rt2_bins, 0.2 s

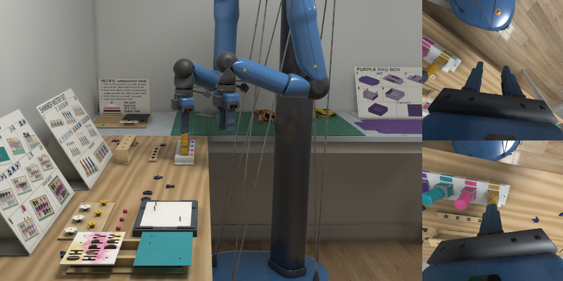R 350 -30 126, 0 0 -100, 11 99 0, 0. L 270 140 159, 0 0 -100, -6 100 0, 40. Base. Camera 1121 1676 536, -45 -86 -23, -89 46 1

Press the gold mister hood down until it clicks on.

0 128 128 122 128 128 128 255 128 128 128 128 128 128 146 128 128 128
